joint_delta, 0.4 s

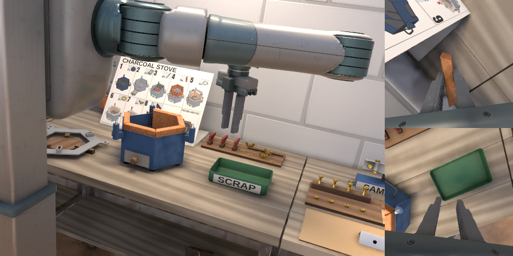R joints 88 69 -95 129 -95 85 91, 454 -350 187, 0 0 -100, -51 -86 0, 32. L joints 87 36 -108 67 -85 64 -91, 756 318 91, 9 -5 -99, -84 53 -11, 19. Torso joints 753. Base. Camera -647 -620 589, 88 31 -35, 37 -92 11

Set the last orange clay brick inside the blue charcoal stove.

R503500501500503502500500 L582620451795439512837481 T498 B500500500
